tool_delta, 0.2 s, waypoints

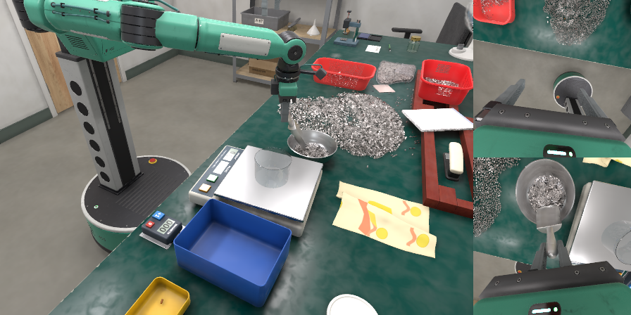R 145 485 848, 2 100 3, -4 3 -100, 21. L 134 290 1336, 0 100 0, -48 0 -88, 110. Camera 648, 0 61 80, 100 0 0

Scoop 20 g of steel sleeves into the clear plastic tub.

R503502524500501500490 L500500500500500500500
